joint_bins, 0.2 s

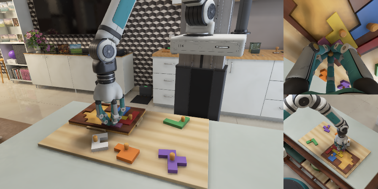R joints 18 49 97 2 34 -117, 587 -164 47, 1 2 -100, -13 99 2, 12, tips 0 -15 146, 13 -5 146, 8 10 147, -8 11 146, -14 -5 147. Torso joints 744. Camera 1006 219 376, -79 -47 -38, -50 87 -3

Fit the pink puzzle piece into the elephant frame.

128 127 128 128 128 128 39 128 123 128 134 126 128 132 134 128 124 133 128 122 126 128 128
